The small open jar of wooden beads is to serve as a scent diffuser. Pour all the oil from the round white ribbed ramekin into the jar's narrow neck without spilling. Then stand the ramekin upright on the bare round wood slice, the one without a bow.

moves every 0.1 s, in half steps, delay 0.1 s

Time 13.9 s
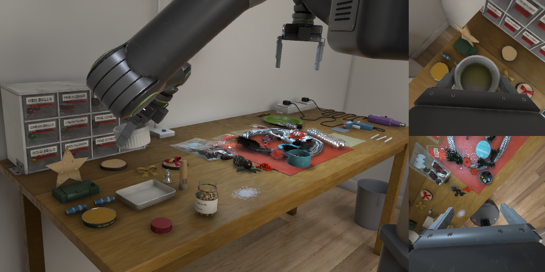C516 R573527534500600500600500497110e607498475 L458571471451585518528495596089e470523389

L572502472503534492500
L574502472503534492500
L574502470503536492500
L574502470503536490500
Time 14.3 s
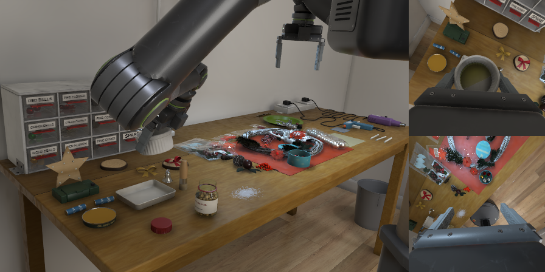C516 R573527535500600500600500497110e607498475 L473572465463587532552491585089e476523376

L576504470503534490500
L578504469503534492500
L580502467503534492500
L585504465503534492500
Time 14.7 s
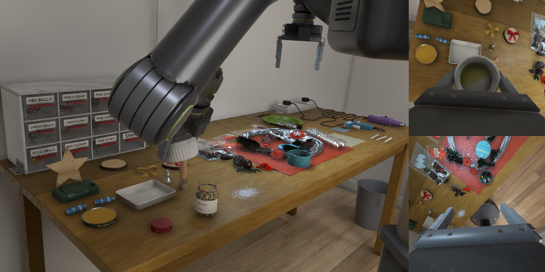C516 R573527534500600500600500497110e607498475 L490574458479588542572485568089e486525363

L589506464503534492500
L589506464503532492500
L587508463503530492500
L579508465501526492500
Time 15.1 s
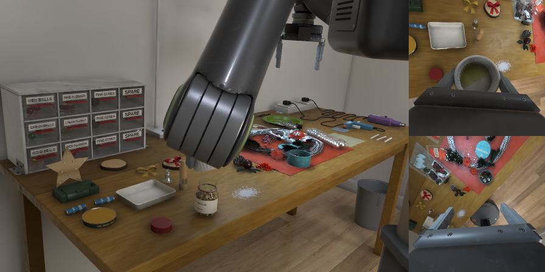C516 R573527534500600500600500497110e606498475 L509576450495588547585479548089e508527351

L568508470501520494500
L554506477502514496500
L543506482502510498500
L529504486500506498500
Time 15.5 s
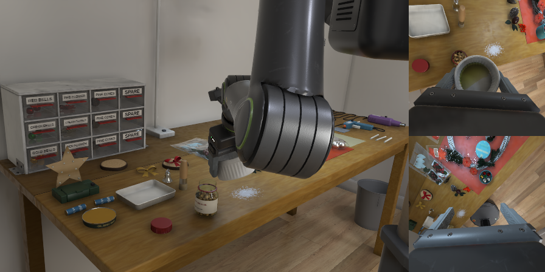C516 R573527534500600500600500497110e606498475 L522578445504588548589476538089e526527346

L517500491500504498500
L508498495
hold
hold
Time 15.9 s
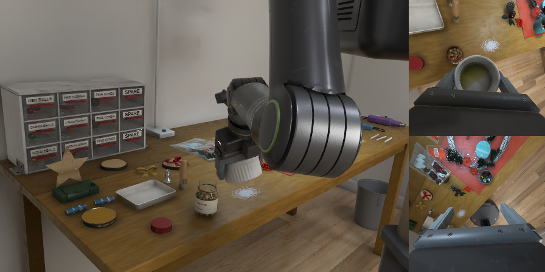C516 R573527534500600500600500497110e606498475 L523578444505588548590475536089e529526345

hold
hold
hold
L502498498
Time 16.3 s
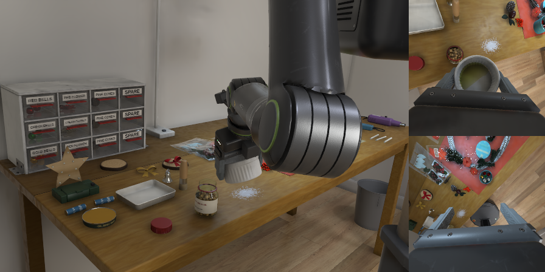C516 R573527534500600500600500497110e606498475 L523578444505588548590475536089e529526345

L502500498
hold
hold
hold
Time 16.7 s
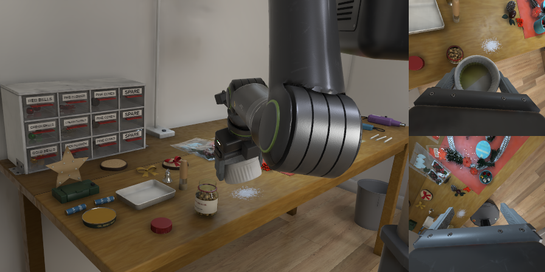C516 R573527534500600500600500497110e606498475 L523578444505588548590475536089e529526345

hold
hold
hold
hold
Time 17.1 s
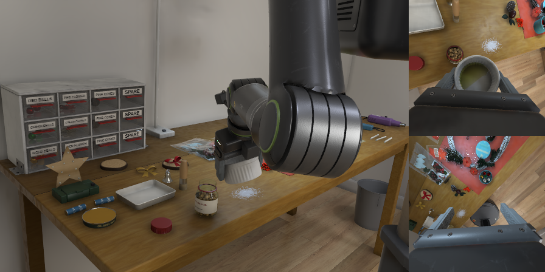C516 R573527534500600500600500497110e606498475 L523578444505588548590475536089e529526345

L498500498498500498500
L494502501496500494500
L490506505495500486500
L489508507492500481500
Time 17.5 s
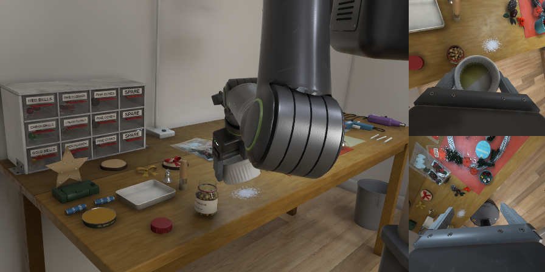C516 R573527534500600500600500497110e606498475 L522579445510588546588471537089e520527347

L486508505488500481500
L486506505488500479500
L490504503488500479500
L492502503488500479500
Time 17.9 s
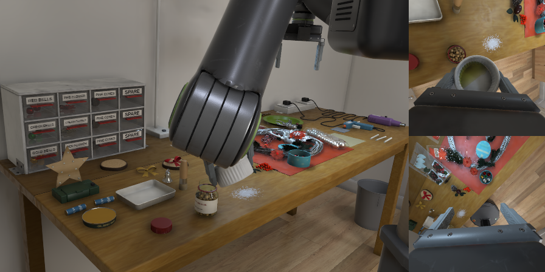C516 R573527535500600500600500497110e606498475 L519581447524589538583461540089e499525353

L494500502490500481500
L494498501491500483500
L496496500493502485500
L498496500493500487500
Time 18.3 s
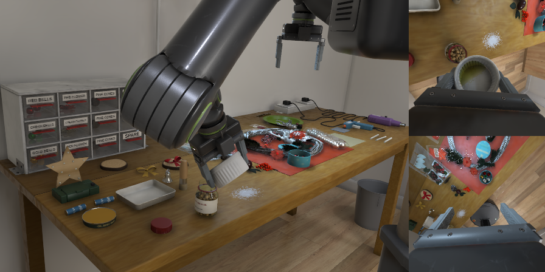C516 R573527535500600500600500497110e607498475 L517582447537588531577453543089e487522359

L500496498493500489500
L500496498495500490500
L502498500497500490500
L502498498497500492500
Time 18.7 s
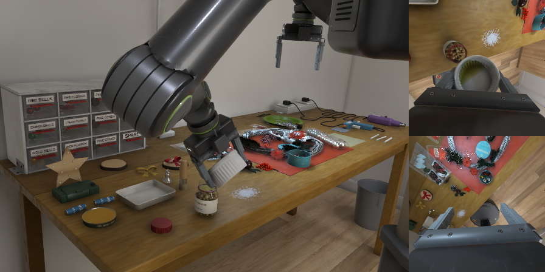C516 R573527534500600500600500497110e607498475 L517582448544586527573448545089e482520362

L502496498496500494500
L502496498496500494500
L502498498498500494500
L500498498498500494500
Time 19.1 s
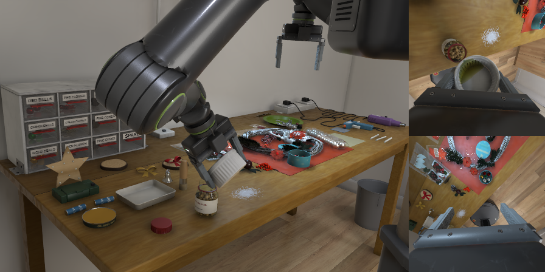C516 R573527535500600500600500497110e607498475 L517581448548584525570446547089e480520363

L500498498498500496500
L502496498498500496500
L502496498498500496500
L502498498498500496500
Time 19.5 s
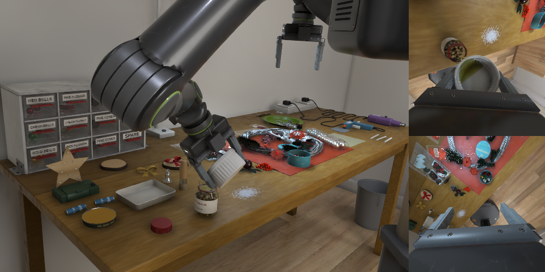C516 R573527534500600500600500497110e607498475 L517581448551583523568445548089e479519364

L502498498498500496500
L502496498499500494500
L500496498499500494500
L500498498498500496500
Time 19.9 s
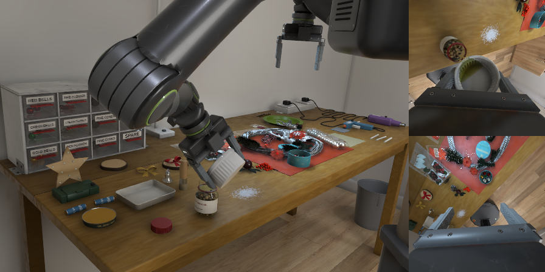C516 R573527534500600500600500497110e607498475 L517581448554581522566443549089e477518365

L502498500498500496500
L502496498498500496500
L502496498498500496500
L502496498498500494500
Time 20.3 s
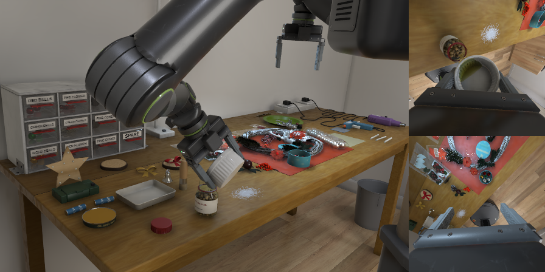C516 R573527535500600500600500497110e607498475 L517581448556580521564442550089e477518366

L502496498498500494500
L500498498498500496500
hold
hold
